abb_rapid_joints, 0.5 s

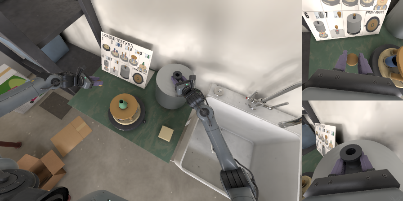R joints 32 15 -43 77 -14 -16 -147, 680 19 232, 74 60 -32, 63 -78 0, 42. L joints 23 76 -49 83 -26 11 -118, 526 509 158, 60 -31 -74, -46 -89 0, 34. Torso joints 550. Base. Head 20 66. Camera 216 20 860, 38 14 -91, 34 -94 0
T_ROB_R: MoveAbsJ [31.5,14.9,-42.6,76.7,-14.2,-16.1,-147.3], vmax, fine, tool0;
T_ROB_R: g_MoveTo 41.9;
T_ROB_L: MoveAbsJ [23.1,75.8,-49.0,82.6,-26.0,10.9,-117.9], vmax, fine, tool0;
T_ROB_L: g_MoveTo 34.3;
Set_torso [550.4];
Set_base [0.0,0.0,0.0];
Set_head [19.9,66.0];

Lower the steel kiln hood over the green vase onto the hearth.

T_ROB_R: MoveAbsJ [31.4,14.6,-42.5,76.5,-14.2,-16.0,-147.6], vmax, fine, tool0;
T_ROB_R: g_MoveTo 29.1;
T_ROB_L: MoveAbsJ [23.6,75.8,-49.8,82.4,-25.7,11.2,-117.8], vmax, fine, tool0;
T_ROB_L: g_MoveTo 25.1;
Set_torso [555.2];
Set_base [0.0,0.1,0.0];
Set_head [19.8,66.0];
